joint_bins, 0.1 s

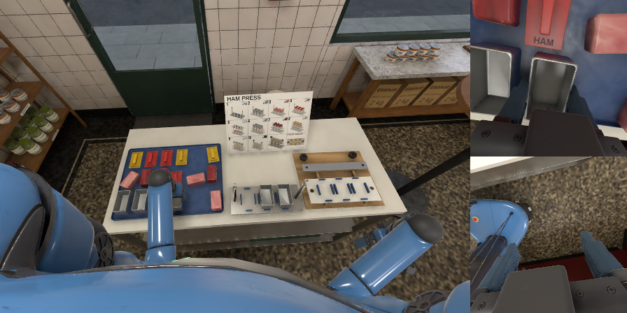R joints 44 -3 113 0 -110 -58, 317 -444 982, 0 0 -100, 23 -97 0, 94. L joints 22 -10 106 1 -90 -7, 372 330 906, 10 3 -99, 26 -96 0, 55. Torso joints 831. Base. Camera 99 13 1744, 54 10 -84, 19 -98 0

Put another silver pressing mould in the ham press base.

128 128 128 128 128 128 255 128 128 131 128 125 128 121 128 128 128 128
